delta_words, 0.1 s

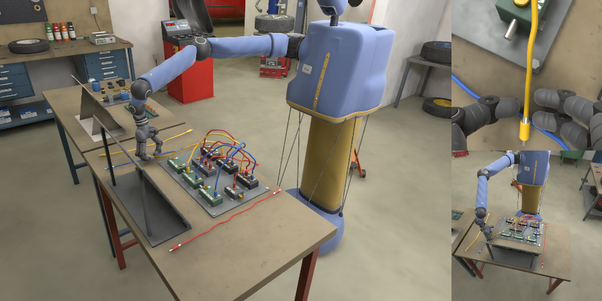R -353 819 1300, 20 97 -13, -52 -1 -85, 16, tips 0 -20 159, 15 18 160, -15 18 160. Base. Camera 830, 1 51 86, 100 -1 0

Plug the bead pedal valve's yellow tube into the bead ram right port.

R right 0 close 5t500505500i500495500m500495500 B500500500
